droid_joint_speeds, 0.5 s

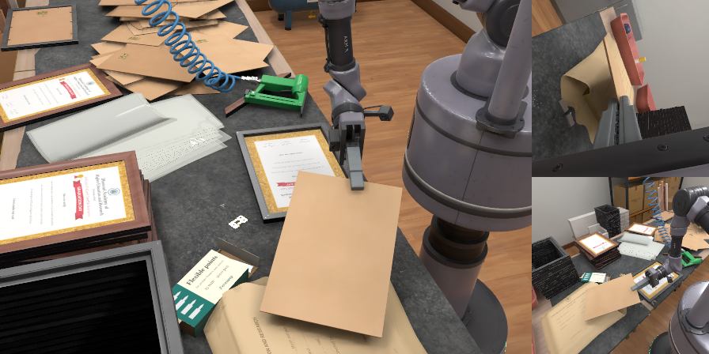R joints -25 63 127 61 89 -123, 177 347 129, -49 84 -25, -6 25 97, 2. Torso joints 149. Camera -76 1165 802, 38 -69 -62, -87 -50 2

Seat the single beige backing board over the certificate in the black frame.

[0.40, -0.24, -0.38, -0.85, -0.01, 0.67, 1.00, 0.000]
